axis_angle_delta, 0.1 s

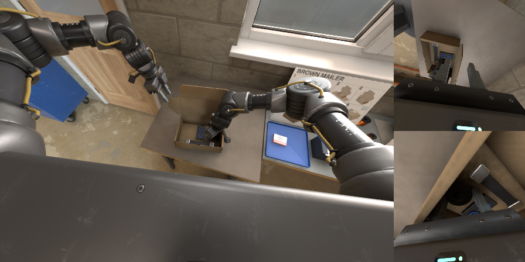R 470 -37 18, 10 11 -99, -76 65 0, 57. L 537 205 230, -1 -31 -95, 100 -2 0, 39. Base. Camera 114 9 725, 46 6 -89, 13 -99 0

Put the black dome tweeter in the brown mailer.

right position: 0.0 -0.1 -0.1; rotation: -0.93 0.36 -0.06 0.1; gripper: 7.2
left position: 0.0 0.0 0.0
base: 0.0 0.0 0.0
